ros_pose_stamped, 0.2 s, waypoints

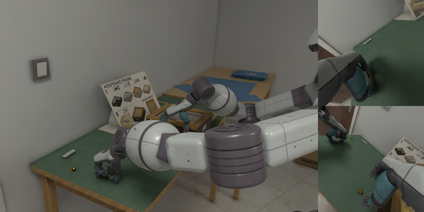R 714 113 98, 0 1 -100, 95 31 0, 75, tips 21 11 153, 30 105 155, 5 106 154. L 819 471 -2, 1 0 -100, -100 -5 -1, 2, tips 24 -41 133, 27 -73 135, 9 -54 82. Base. Camera 200 1128 637, 48 -81 -34, -85 -52 3
right_pose: {position: {x: 0.7139, y: 0.1134, z: 0.0984}, orientation: {x: -0.589, y: -0.808, z: -0.003, w: 0.003}}
right_gripper: {position: 0.0746}
right_thumb: {thumb_x: 0.0211, thumb_y: 0.0105, thumb_z: 0.1529}
right_index: {index_x: 0.0298, index_y: 0.1055, index_z: 0.1546}
right_middle: {middle_x: 0.0055, middle_y: 0.1056, middle_z: 0.1543}
left_pose: {position: {x: 0.8187, y: 0.4705, z: -0.0016}, orientation: {x: -0.724, y: 0.690, z: -0.007, w: 0.003}}
left_gripper: {position: 0.0018}
left_thumb: {thumb_x: 0.0241, thumb_y: -0.0410, thumb_z: 0.1328}
left_index: {index_x: 0.0269, index_y: -0.0726, index_z: 0.1346}
left_middle: {middle_x: 0.0086, middle_y: -0.0537, middle_z: 0.0822}
base: {forward: 0.0000, left: 0.0000, turn_left: 0.000}

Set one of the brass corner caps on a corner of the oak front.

right_pose: {position: {x: 0.7142, y: 0.1135, z: 0.0983}, orientation: {x: -0.589, y: -0.808, z: -0.003, w: 0.003}}
right_gripper: {position: 0.0751}
right_thumb: {thumb_x: 0.0213, thumb_y: 0.0106, thumb_z: 0.1528}
right_index: {index_x: 0.0297, index_y: 0.1050, index_z: 0.1547}
right_middle: {middle_x: 0.0055, middle_y: 0.1058, middle_z: 0.1543}
left_pose: {position: {x: 0.8187, y: 0.4705, z: 0.0030}, orientation: {x: -0.724, y: 0.690, z: -0.006, w: 0.003}}
left_gripper: {position: 0.0001}
left_thumb: {thumb_x: 0.0253, thumb_y: -0.0453, thumb_z: 0.1309}
left_index: {index_x: 0.0278, index_y: -0.0697, index_z: 0.1331}
left_middle: {middle_x: 0.0091, middle_y: -0.0538, middle_z: 0.0796}
base: {forward: 0.0000, left: -0.0002, turn_left: 0.000}
